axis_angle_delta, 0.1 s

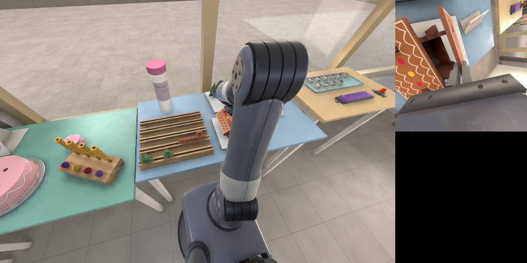R 439 -233 166, -3 -69 -72, -3 -72 69, 7. Base. Head -14 53. Camera 13 135 668, 58 -15 -80, -24 -97 0

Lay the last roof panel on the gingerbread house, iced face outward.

position: 0.0 0.3 -0.3; gripper: 0.5
base: 0.0 0.0 0.0
